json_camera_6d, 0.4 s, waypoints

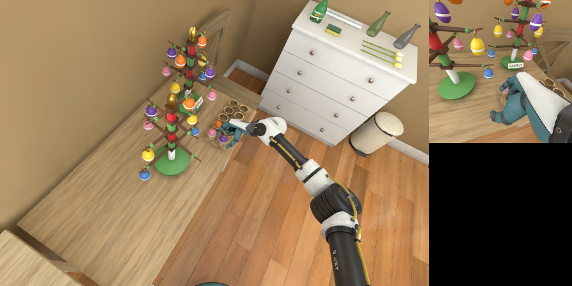R 40 -16 938, -57 62 54, -48 -78 39, 34, tips 15 13 125, 15 81 126, 6 43 74, -10 40 66, -22 39 59. Base. Camera 904, 16 -51 -84
{"arm": {"position": [0.040, -0.016, 0.938], "rotation": [-0.665, 0.040, -0.746, -0.483, -0.784, 0.389], "gripper": 0.034, "thumb": [0.015, 0.013, 0.125], "index": [0.015, 0.081, 0.126], "middle": [0.006, 0.043, 0.074], "ring": [-0.010, 0.040, 0.066], "little": [-0.022, 0.039, 0.059]}, "base": [0.000, 0.000, 0.000]}

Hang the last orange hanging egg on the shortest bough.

{"arm": {"position": [0.041, -0.014, 0.934], "rotation": [-0.662, 0.050, -0.748, -0.490, -0.784, 0.382], "gripper": 0.034, "thumb": [0.015, 0.013, 0.125], "index": [0.015, 0.081, 0.126], "middle": [0.006, 0.043, 0.074], "ring": [-0.010, 0.040, 0.066], "little": [-0.021, 0.039, 0.059]}, "base": [0.013, -0.037, 0.000]}
